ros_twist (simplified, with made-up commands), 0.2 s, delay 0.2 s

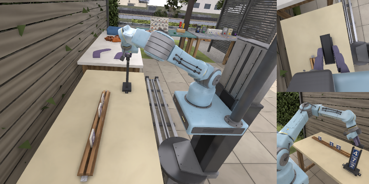R 524 -260 269, -1 -57 -82, -100 2 0, 24. Camera 513 711 596, -8 -84 -54, -100 5 8

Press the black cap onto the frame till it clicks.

twist: {linear: {x: 0.000, y: -0.001, z: -0.002}, angular: {x: 0.00, y: 0.00, z: 0.00}}
gripper: {position: 0.014}
